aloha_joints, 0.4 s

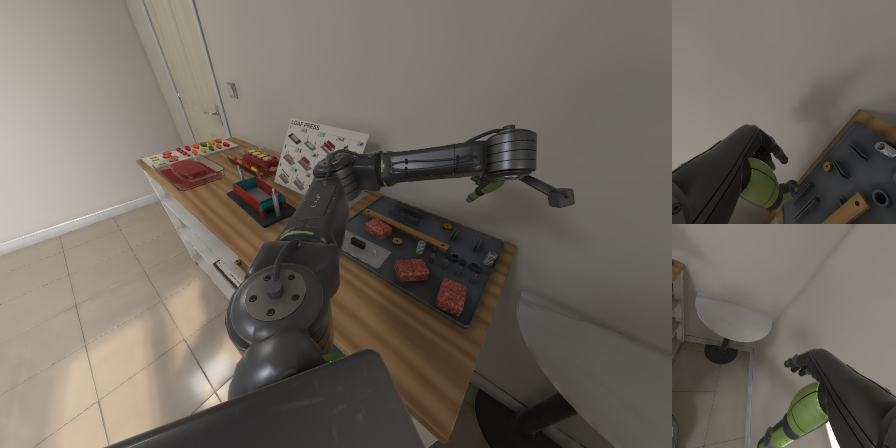R joints 155 72 -91 123 -68 107 -126, 281 -286 365, 0 0 -100, 100 0 0, 96, tips 15 -12 123, 21 106 124, 4 106 125, -13 107 122, -28 104 102. L joints 93 64 -75 107 38 -96 50, 534 428 225, 11 44 -89, -88 -37 -30, 14, tips 15 -27 124, 15 -67 125, 6 -43 74, -10 -40 66, -22 -39 60. Torso joints 396. Base. Head 71 37. Camera 50 82 499, 26 75 -61, 94 -33 0
[1.619, 1.114, -1.301, 1.862, 0.666, -1.678, 0.870, 0.14, 0.015, -0.027, 0.124, 0.015, -0.067, 0.125, 0.006, -0.043, 0.074, -0.010, -0.040, 0.066, -0.022, -0.039, 0.060, 2.711, 1.260, -1.585, 2.145, -1.183, 1.867, -2.199, 1.00, 0.015, -0.012, 0.123, 0.021, 0.106, 0.124, 0.004, 0.106, 0.125, -0.013, 0.107, 0.122, -0.028, 0.104, 0.102, 0.396, 0.000, 0.000, 0.000, 1.237, 0.649]

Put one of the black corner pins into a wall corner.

[1.852, 1.145, -1.657, 1.907, 0.833, -1.675, 1.114, 0.14, 0.015, -0.026, 0.125, 0.015, -0.067, 0.125, 0.006, -0.044, 0.074, -0.010, -0.040, 0.067, -0.021, -0.039, 0.060, 2.713, 1.257, -1.584, 2.140, -1.182, 1.869, -2.201, 1.00, 0.015, -0.012, 0.123, 0.021, 0.106, 0.124, 0.004, 0.106, 0.125, -0.013, 0.107, 0.122, -0.028, 0.104, 0.102, 0.395, 0.000, 0.000, 0.000, 1.236, 0.650]
